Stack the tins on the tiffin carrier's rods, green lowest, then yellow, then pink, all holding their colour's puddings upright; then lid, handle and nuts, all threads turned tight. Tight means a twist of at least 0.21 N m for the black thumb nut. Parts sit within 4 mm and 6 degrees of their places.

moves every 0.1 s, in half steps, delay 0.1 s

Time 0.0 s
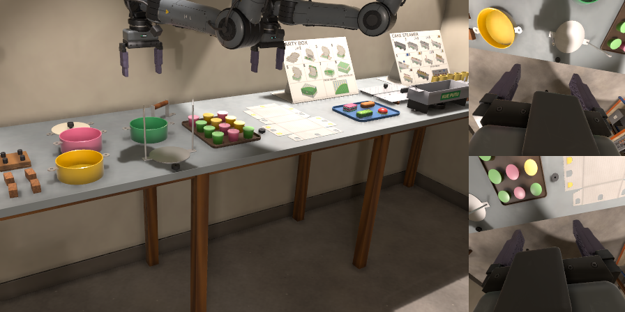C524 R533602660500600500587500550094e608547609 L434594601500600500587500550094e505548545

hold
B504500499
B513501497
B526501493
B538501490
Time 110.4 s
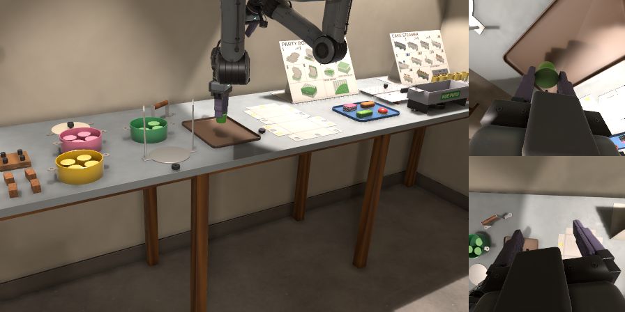C524 R508587742461583540572500570094e587581662 L491647665500600500534500594043e502581579

L377494498
L376494500
L376494500
L376494500
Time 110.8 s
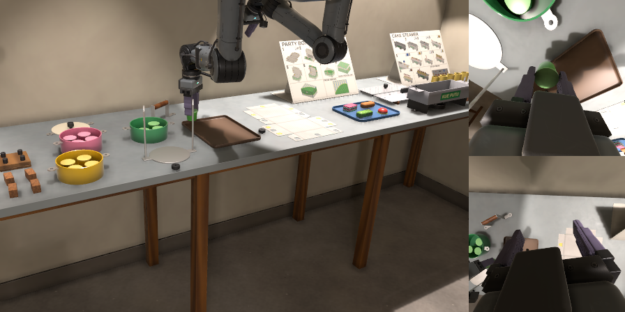C524 R508587742461583540572500570094e587581662 L463646665501600500534500594043e498581583

L377494498
L379494497
L384496497
L398498500
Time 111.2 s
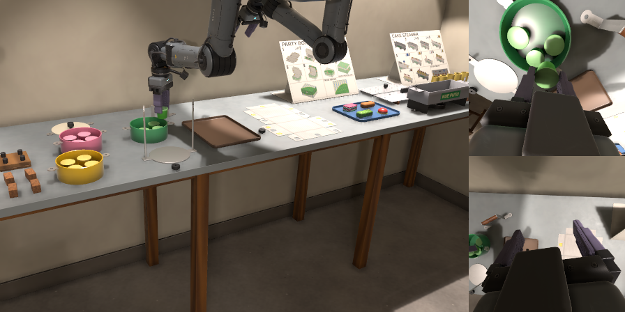C524 R508587742461583540572500570094e587581662 L436645664501600500534500594043e490579592

L418500500
L443504499
L462506500
L482504500
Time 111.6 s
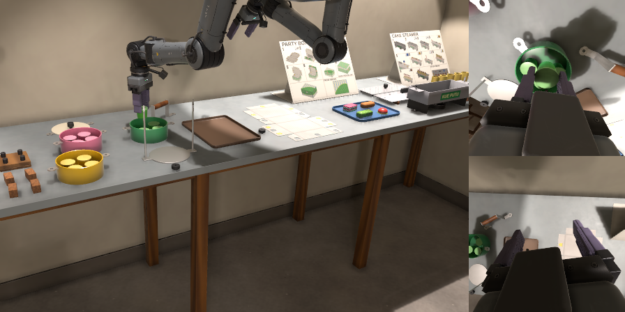C524 R508587742461583540572500570094e587581662 L420645664500600500534500594043e481575600

L494500499
hold
hold
L500518500
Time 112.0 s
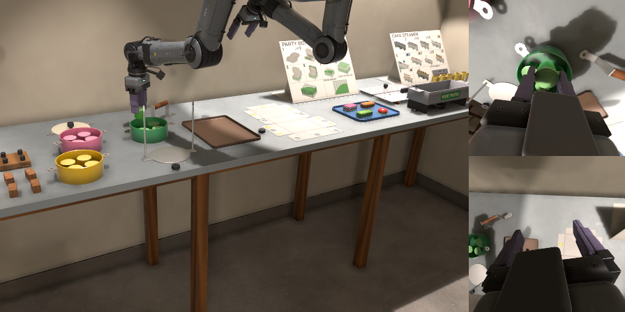C524 R508588742461583540572500570094e587581662 L418646664500600500534500594043e480575601

L500540500
L502558501
L499566502
L500554500
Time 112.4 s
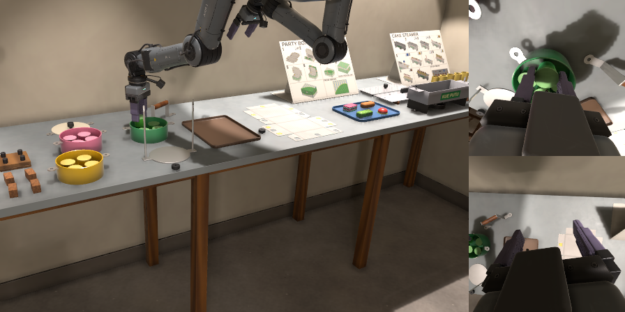C524 R508587742461583540572500570094e587581662 L418656664500600499534501594043e479574603

L500534500502500501510
L500516500502500501504
L500504500
hold
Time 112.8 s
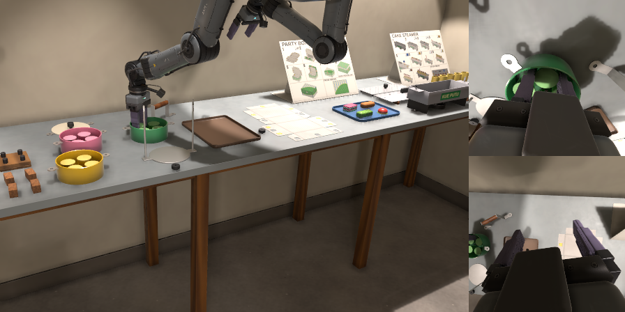C524 R508587742461583540572500570094e587581662 L418662664500600500534500594043e477572606

hold
hold
hold
hold
L500478500
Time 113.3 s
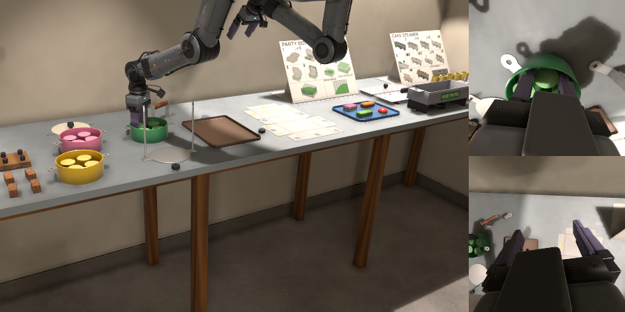C524 R508587742461583540572500570094e587581662 L418662664500600500534500594047e477572605

L501452503500496500469
L503424512500486500500
L505412527498470499500
L508448548498438499500
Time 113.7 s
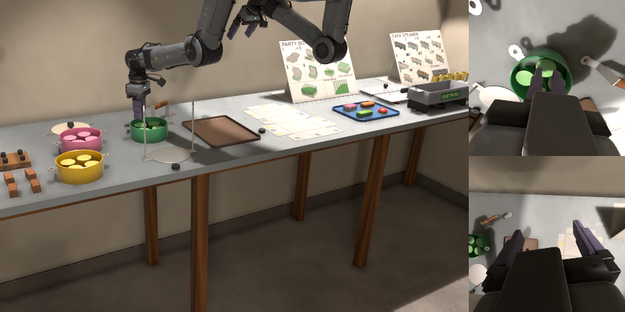C524 R508588742461583540572500570094e587581662 L419650666500600500527500596016e480574603

L510496562500412500500
L509522546500412500500
L504526520500430500500
L500516500500460500500
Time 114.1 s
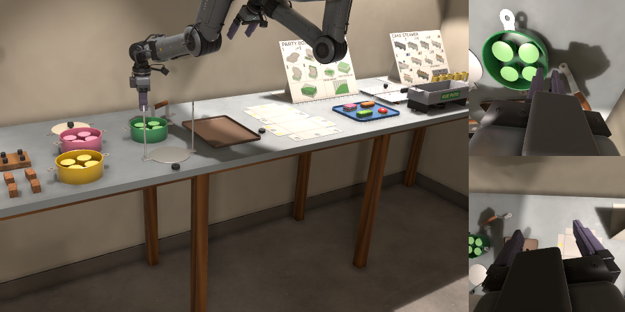C524 R508587743461583541572500570094e587581662 L420649676500600500468500595016e479568615

L500504500
hold
L500500500
L501502498
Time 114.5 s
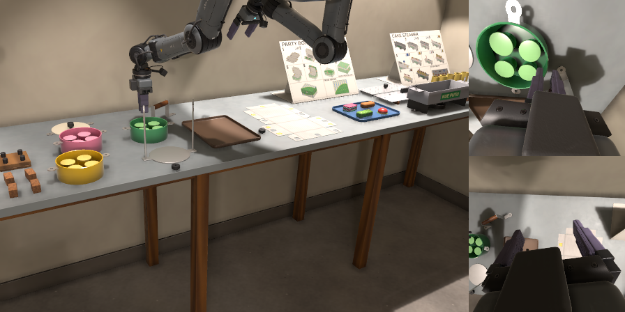C524 R508587742461583540572500570094e587581662 L420650676500600500458500591016e479567617

L500516500
L500530500
L499542502
L500550500
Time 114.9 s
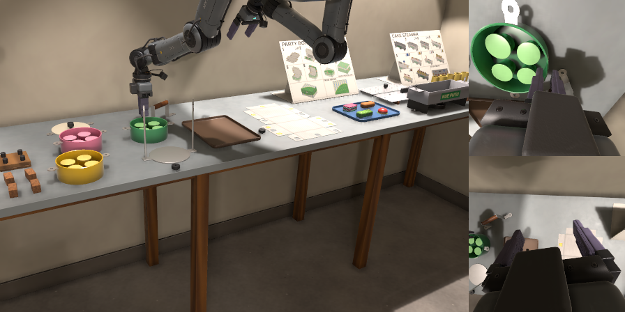C524 R508587742461583540572500570094e587581662 L420655676500600500458500591016e478566618

L500540500
L500524500
L500512500
hold
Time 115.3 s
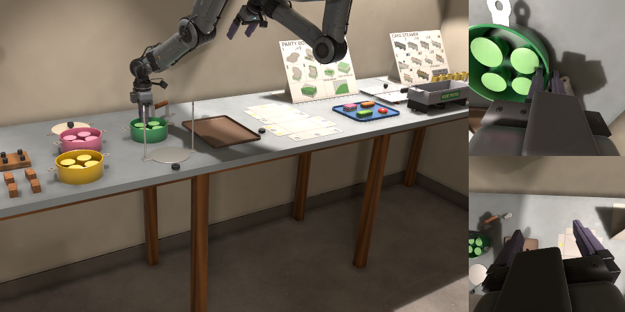C524 R508587742461583540572500570094e587581662 L420662676500600500458500591016e474563621

hold
L500500500500500500484
hold
hold
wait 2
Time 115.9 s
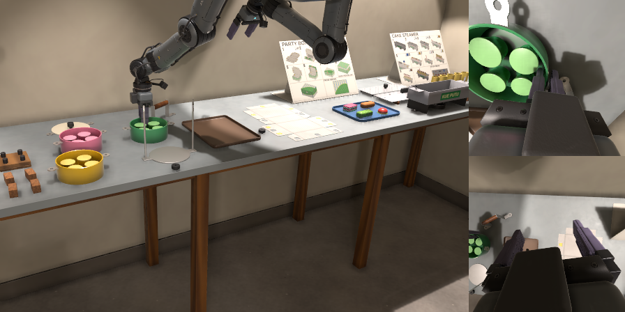C524 R508587742461583540572500570094e587581662 L420663676500600500458500591008e474562621

hold
hold
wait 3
Le497504492
Le495512478
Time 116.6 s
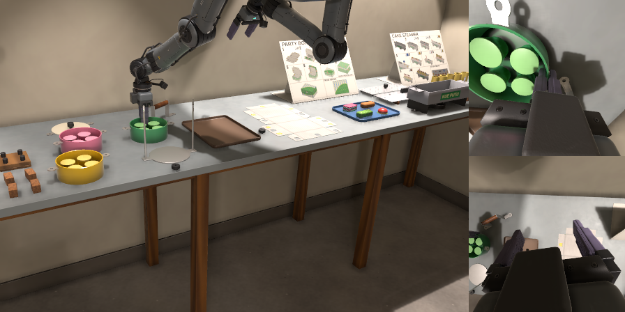C524 R508587742461583540572500570094e587581662 L420663676500600500458500591007e474562621

Le492516470
Le488516470
Le483510472
Le478504476
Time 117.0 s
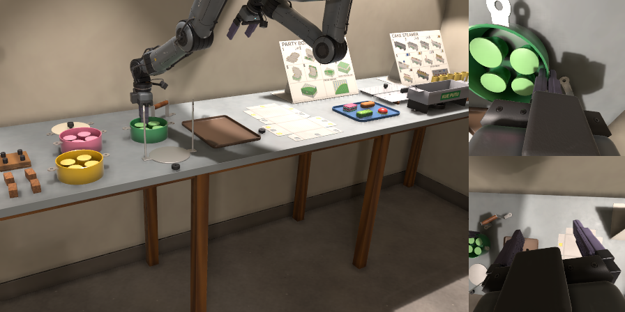C524 R508588742461583540572500570094e587581662 L420663676500600500458500591007e472566616

Le474500481
Le471496486
Le469490492
Le463484498
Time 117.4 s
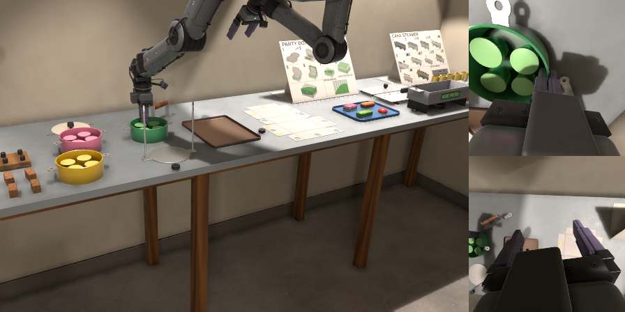C524 R508588742461583540572500570094e587581662 L420663676500600500458500591007e467566611

Le462478504
Le464474509
Le465470517
L500498500e469470518
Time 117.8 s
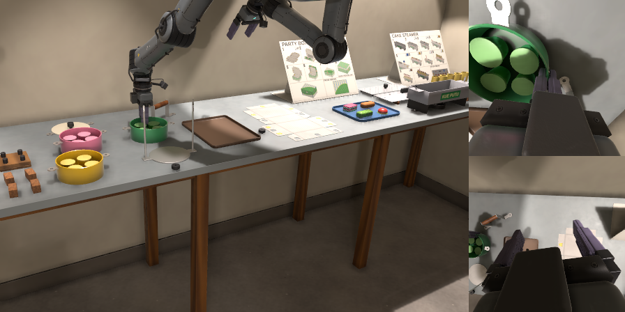C524 R508587742461583540572500570094e587581662 L420663676500600500458500591007e460562611

L500486500e479486503
L496472498e490502484
L488466492498506499500e489502481
L477466489498512499500
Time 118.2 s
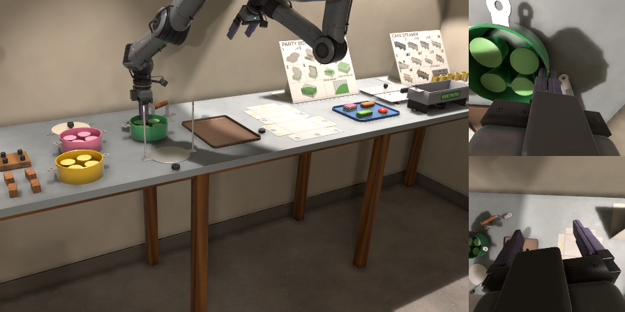C524 R509587742461583540572500570094e587581662 L420659676500600500458500591007e455559611

L465472485498520499500
L458476477498530499500
L468470469500542500500
L484460464498550499500
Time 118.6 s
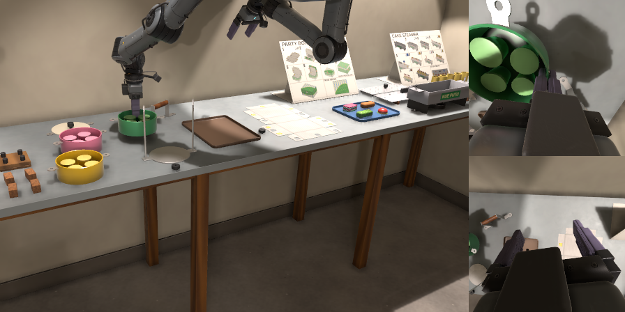C524 R508587742461583540572500570094e587581662 L412653672500600500477500597007e451557608

L501454461498560499500
L508450464498568499500
L513452464498574499500
L516452468498574499500
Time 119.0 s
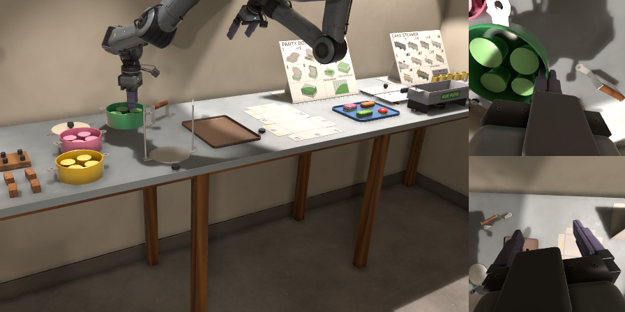C524 R508587742461583540572500570094e587581662 L413643663499600501525500597007e446559597

L518456471498570499500e479490470
L517458475498564499500e463474471
L517456475498566499500e441448465
L518452471498572499500e434434462
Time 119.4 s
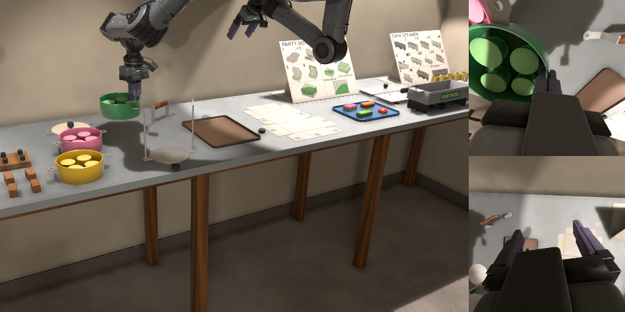C524 R509588742461583540572500570094e587581662 L417634657500600501570499571007e441556589

L523452467498574499500e440434462
L525454466497574501500e451438468
L524452469497576501500e456434472
L523450471498576499500e456426477
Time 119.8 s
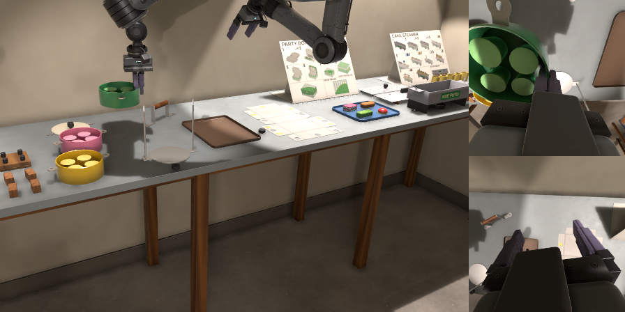C524 R508587742461583540572500570094e587581662 L422624650500600500598500521007e428543580

L523450471500574500500e459420478
L524452469500574500500e471434477
L523454471500574500500e479446479
L521458475500572500500e484456479
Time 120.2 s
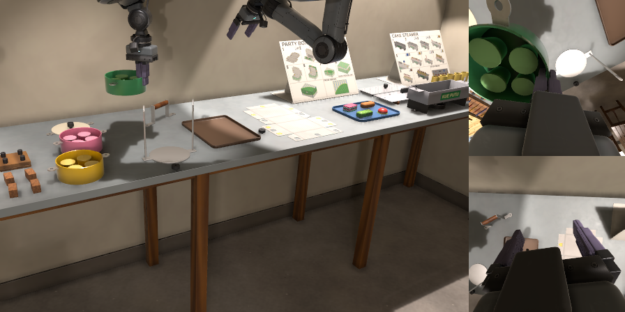C524 R508587742461583540572500570094e587581662 L427613643501600500593499464007e420527574

L516462477499566502500e489466481
L515468478501560503500e490464484
L514474485502548501500e491466487
L511478486500538500500e494478488
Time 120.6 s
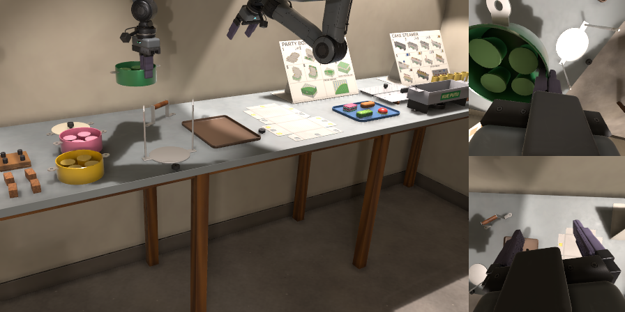C524 R508588742461583540572500570094e587581662 L432606638500600500565500424007e417519570

L508482488500526500500e498488490
L506490492502516501500e499492488
L503494495502508501500
L501496498
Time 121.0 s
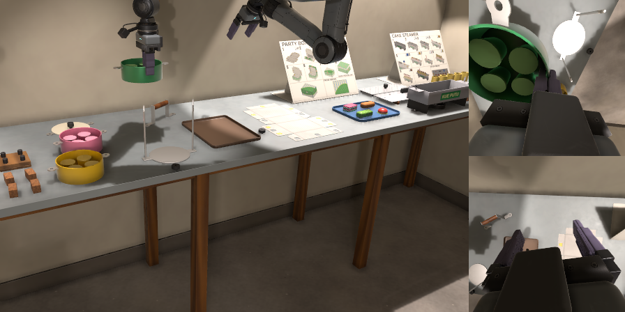C524 R508587742461583540572500570094e587581662 L433603635501600499550499414007e417515568

L499498502502500501500
hold
L500498500
L505498494
L513500486e498486490
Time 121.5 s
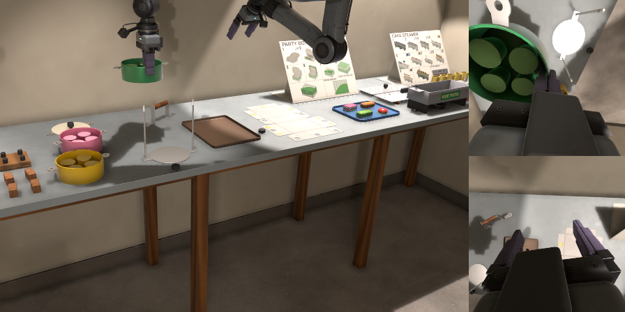C524 R508587742461583540572500570094e587581662 L433603635501600499550499413007e417515568

L525502470e497476483
L537502456504502502500e499470475
L547506443e500472467
L551508440e505486467
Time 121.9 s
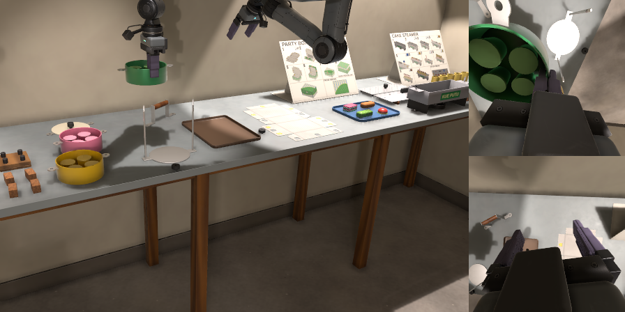C524 R508588742461583540572500570094e587581662 L439604629500600500550500413007e416511564

L554510439e509504462
L555510437e511508459
L555514437
L550518442
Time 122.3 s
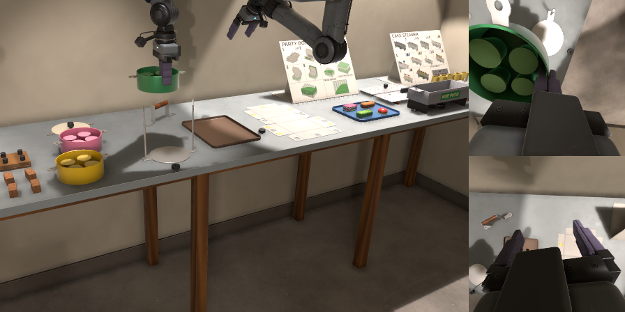C524 R508587742461583540572500570094e587581662 L451606615500600500549500413007e417510556

L540534455
L520552476
L506556492
L500550500
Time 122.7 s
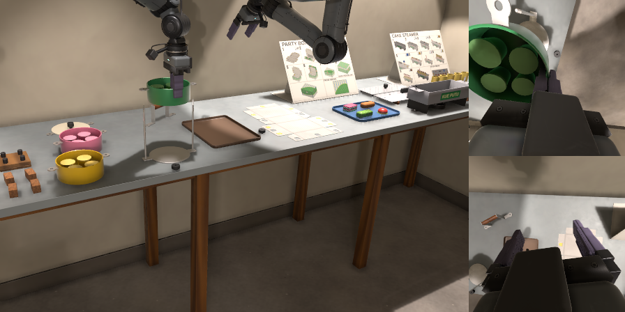C524 R508588742461583540572500570094e587581662 L460614606500600500549500413007e420514551

L499536502
L500524500
L498512499
hold
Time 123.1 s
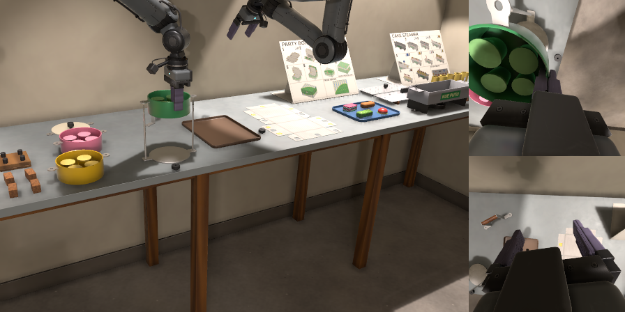C524 R508587742461583540572500570094e587581662 L460624606500600500549500413007e420519552

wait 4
L499498502
hold
hold
hold
L499500502
L500506500
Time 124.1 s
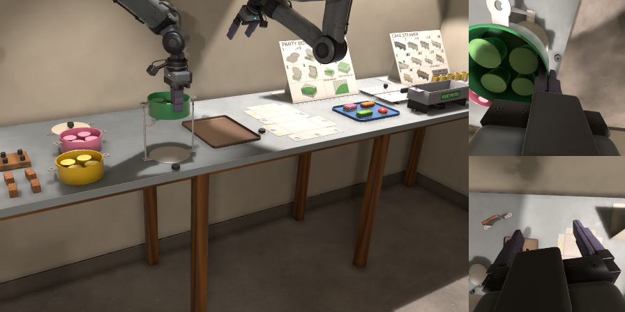C524 R508587742461583540572500570094e587581662 L460624606500600500549500413007e421519552

L500508500
L500510500
L499510502
L500508500
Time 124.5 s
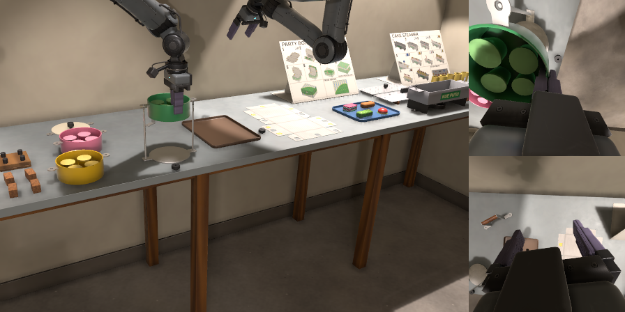C524 R508587742461583540572500570094e587581662 L459626606500600500549500413007e421520552

L500508500
L500508500
L499508502
L499508502
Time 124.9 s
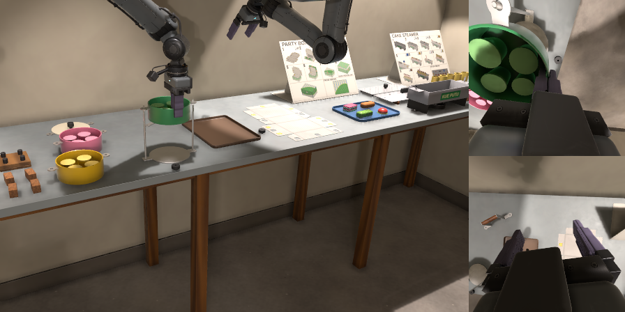C524 R508587742461583540572500570094e587581662 L460629605500600500549500413007e421521553

L500510500
L500510500
L499506502
hold
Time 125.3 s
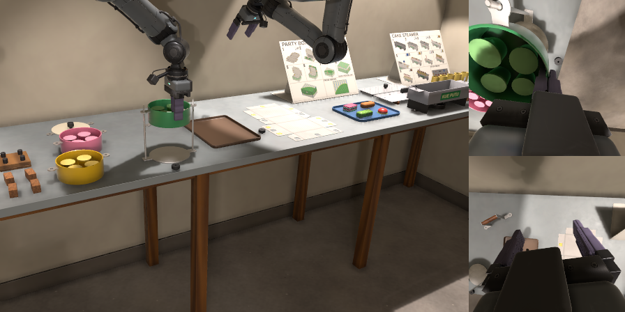C524 R508587742461583540572500570094e587581662 L460631605500600500549500413007e421522553

hold
L500500500
L500512500
L500528500
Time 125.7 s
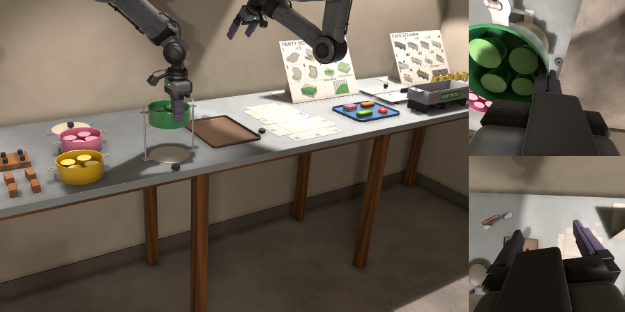C524 R508587742461583540572500570094e587581662 L460632606500600500549500413007e421523553

L499544502
L498554499
L500558500
L500558500
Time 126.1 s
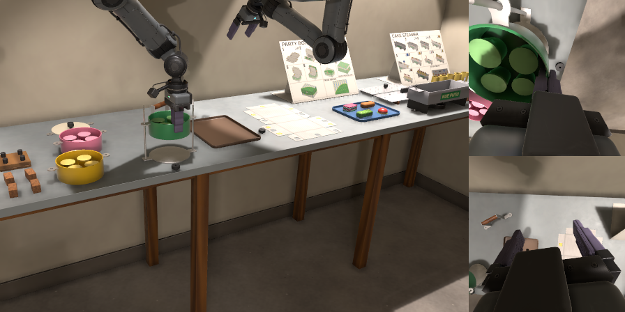C524 R508587742461583540572500570094e587581662 L460643606500600500549500413007e423527556

L499556502
L498552499
L500544500
L500536500
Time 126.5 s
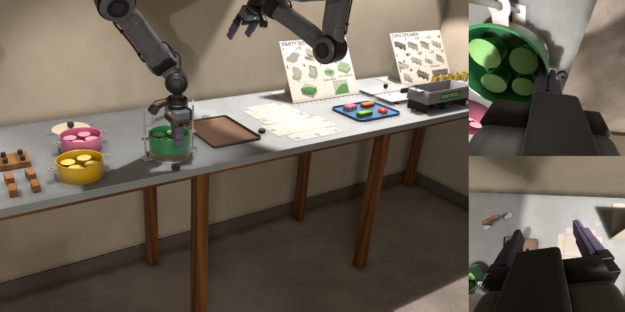C524 R508587742461583540572500570094e587581662 L460656605500600500549500413007e425534559

L499524502
L497516501500500500510e500506513
L497508501500500500508
L499500502
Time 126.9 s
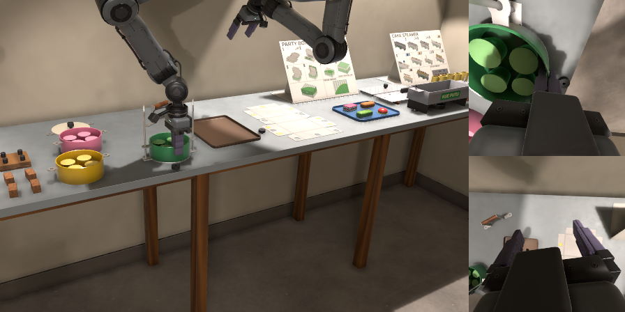C524 R508588742461583540572500570094e587581662 L460662605501600500549499413007e426538562

hold
hold
hold
hold
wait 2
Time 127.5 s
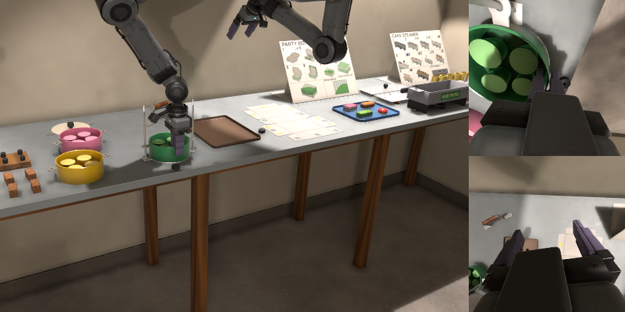C524 R508587742461583540572500570094e587581662 L460661606500600500549500413015e426538562

L500474500
L496444498
L483414490
L465398476
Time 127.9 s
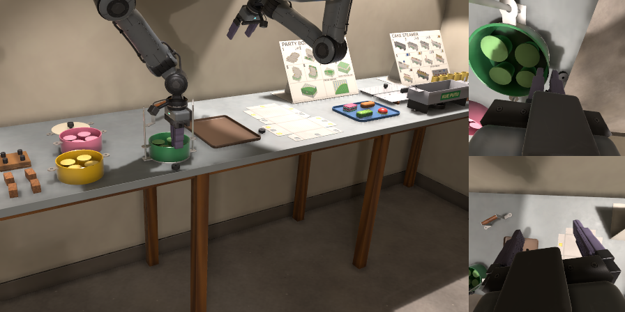C524 R508587742461583540572500570094e587581662 L459653605500600500549500413015e425534559

L433414454498496499500
L406444437498492499500
L392470428500490500500
L388490424500490500500
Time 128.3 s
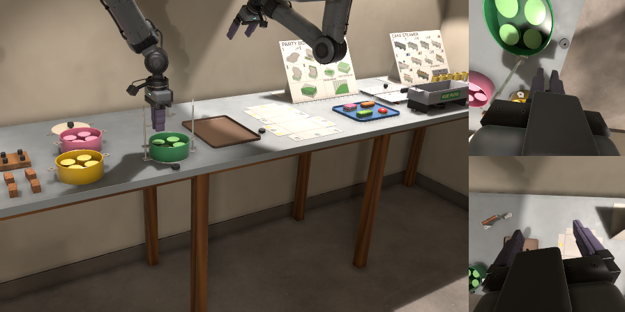C524 R508588742461583540572500570094e587581662 L443636595500600500553500415015e424519543

L385502425500490500500e516462452
L385508425500490500500e512474470
L387518426500490500500e509488482
L392528428499490502500e501500498
